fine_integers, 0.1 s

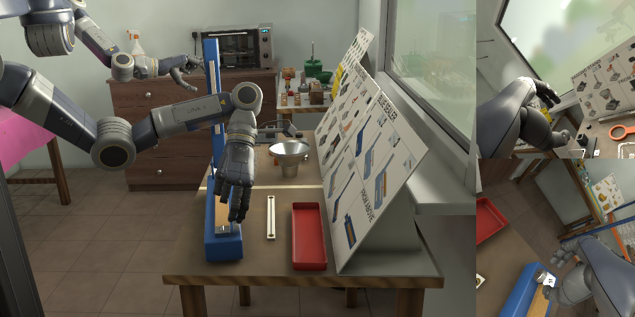R 523 -185 108, -26 1 -96, -4 -100 0, 37, tips 15 21 124, 24 73 125, 6 73 126, -10 40 66, -21 39 60. L 452 379 273, 68 18 -71, -68 -18 -71, 48, tips 15 -15 124, 24 -78 125, 6 -79 125, -10 -40 66, -21 -39 59. Base. Camera 511 -1008 554, 3 93 -37, 100 -6 -7
52338,-18519,10780,-31082,637,4169,3661,1529,2109,12442,2363,7261,12549,628,7280,12559,-978,4000,6628,-2110,3878,5959,45205,37875,27313,-19376,14954,-6200,4809,1514,-1518,12415,2359,-7792,12522,583,-7861,12499,-1007,-4041,6594,-2099,-3917,5914,0,0,0

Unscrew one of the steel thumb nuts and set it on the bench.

52333,-18503,10433,-31085,635,4153,3653,1534,2110,12443,2360,7252,12545,627,7285,12555,-984,4000,6641,-2087,3881,5963,45202,37883,27318,-19365,14947,-6202,4814,1521,-1503,12415,2358,-7810,12523,581,-7878,12504,-1016,-4072,6606,-2143,-3912,5899,-18,-15,0
